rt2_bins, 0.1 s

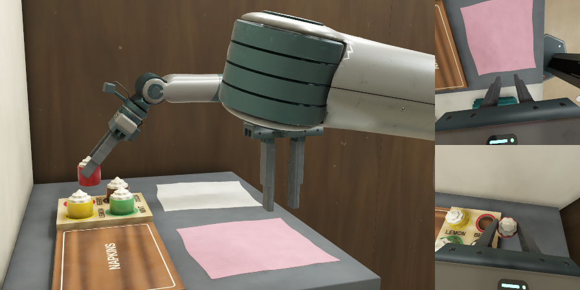R 929 -135 95, 58 27 -77, 43 -90 0, 54. L 436 135 123, 0 0 -100, -87 -49 0, 37. Base. Camera 409 924 368, 17 -97 -18, -98 -18 1

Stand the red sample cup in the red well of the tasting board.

0 126 141 128 127 127 137 163 128 128 128 128 128 128 181 128 128 128
